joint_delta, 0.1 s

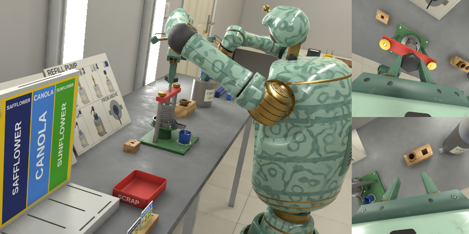R joints 124 65 -94 124 -130 103 29, 515 -288 213, 42 -2 -91, -5 -100 0, 56. L joints 130 11 -100 79 -100 110 52, 532 22 245, 0 0 -100, 37 -93 0, 43. Torso joints 211. Base. Camera -173 1468 639, 40 -86 -32, -88 -46 15

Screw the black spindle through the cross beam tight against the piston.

R500500500500500500500500 L507499490504514489226492 B500500500
